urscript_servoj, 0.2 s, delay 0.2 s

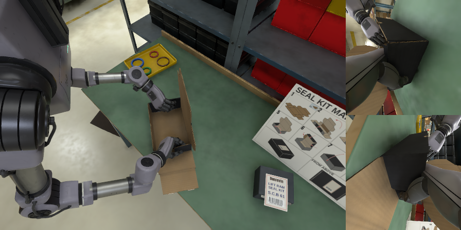R joints -29 6 96 -110 36 35, 337 -139 25, 73 -7 -68, 10 100 0, 0, tips 13 38 124, 21 51 124, 5 52 124, -11 52 121, -29 51 110. L joints -24 2 99 -126 47 38, 357 100 37, 74 1 -67, 9 99 12, 6, tips 14 -39 122, 22 -61 125, 5 -59 124, -12 -57 120, -30 -58 109. Torso joints 618. Base. Camera 275 -452 841, 8 52 -85, 96 -26 -6
servoj([-0.5074, 0.0977, 1.6753, -1.9170, 0.6292, 0.6086]) # right
rq_move(255) # right
set_thumb([0.013, 0.038, 0.124]) # right
set_index([0.021, 0.051, 0.124]) # right
set_middle([0.005, 0.052, 0.124]) # right
set_ring([-0.011, 0.052, 0.121]) # right
set_little([-0.029, 0.051, 0.110]) # right
servoj([-0.4151, 0.0408, 1.7240, -2.1921, 0.8268, 0.6683]) # left
rq_move(240) # left
set_thumb([0.014, -0.039, 0.122]) # left
set_index([0.022, -0.061, 0.125]) # left
set_middle([0.005, -0.059, 0.124]) # left
set_ring([-0.012, -0.057, 0.120]) # left
set_little([-0.030, -0.058, 0.109]) # left
set_torso([0.618])
set_base([0.000, 0.000, 0.0000])

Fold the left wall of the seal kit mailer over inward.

servoj([-0.5083, 0.0875, 1.6495, -1.8706, 0.6183, 0.5412]) # right
set_thumb([0.017, 0.052, 0.119]) # right
set_index([0.020, 0.046, 0.122]) # right
set_middle([0.005, 0.048, 0.123]) # right
set_ring([-0.011, 0.051, 0.121]) # right
set_little([-0.028, 0.048, 0.109]) # right
servoj([-0.4000, 0.0526, 1.6433, -2.0626, 0.8132, 0.5904]) # left
rq_move(255) # left
set_thumb([0.017, -0.054, 0.116]) # left
set_index([0.021, -0.050, 0.121]) # left
set_middle([0.005, -0.056, 0.123]) # left
set_ring([-0.012, -0.055, 0.120]) # left
set_little([-0.030, -0.057, 0.109]) # left
set_torso([0.616])
set_base([0.000, 0.000, -0.0001])
